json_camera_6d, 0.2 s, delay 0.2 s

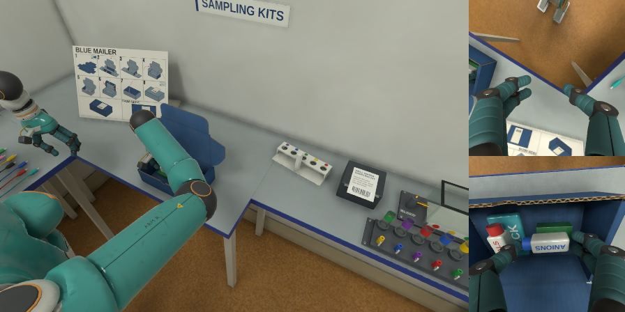R -227 44 900, 9 58 81, -87 -35 35, 78, tips 0 -49 145, 12 47 147, -12 47 147. L -530 -16 807, 15 67 73, -99 9 12, 50, tips 0 34 145, 12 -33 146, -12 -33 146. Base. Camera 724, -1 -69 -72
{"right": {"position": [-0.227, 0.044, 0.900], "rotation": [-0.487, 0.736, -0.470, -0.868, -0.353, 0.348], "gripper": 0.078, "thumb": [0.000, -0.049, 0.145], "index": [0.012, 0.047, 0.147], "middle": [-0.012, 0.047, 0.147]}, "left": {"position": [-0.530, -0.016, 0.807], "rotation": [-0.010, 0.740, -0.673, -0.989, 0.093, 0.116], "gripper": 0.050, "thumb": [0.000, 0.034, 0.145], "index": [0.012, -0.033, 0.146], "middle": [-0.012, -0.033, 0.146]}, "base": [0.000, 0.000, 0.000]}

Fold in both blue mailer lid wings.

{"right": {"position": [-0.224, 0.020, 0.863], "rotation": [-0.496, 0.729, -0.472, -0.864, -0.362, 0.350], "gripper": 0.078, "thumb": [0.000, -0.048, 0.145], "index": [0.012, 0.047, 0.147], "middle": [-0.012, 0.047, 0.147]}, "left": {"position": [-0.530, -0.015, 0.807], "rotation": [-0.009, 0.739, -0.673, -0.989, 0.093, 0.116], "gripper": 0.050, "thumb": [0.000, 0.034, 0.145], "index": [0.012, -0.032, 0.146], "middle": [-0.012, -0.032, 0.146]}, "base": [0.000, 0.000, 0.000]}
